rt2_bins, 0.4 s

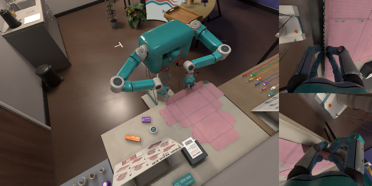R 303 -215 61, 2 35 -94, 6 94 35, 6, tips 0 0 123, 19 0 91, 0 19 91, -19 0 91. L 369 5 60, 31 -2 -95, 71 67 22, 13, tips 0 12 123, 12 0 123, 0 -14 123, -11 0 124. Base. Camera 799 -632 1035, -53 21 -82, 51 85 -11

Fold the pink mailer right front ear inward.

0 128 128 128 128 128 128 244 128 128 128 128 128 128 128 128 128 128 128 128 129 127 124 128 128 128 255 128 127 127 127 128 128 128 130 127 129 128 128 128 128 128
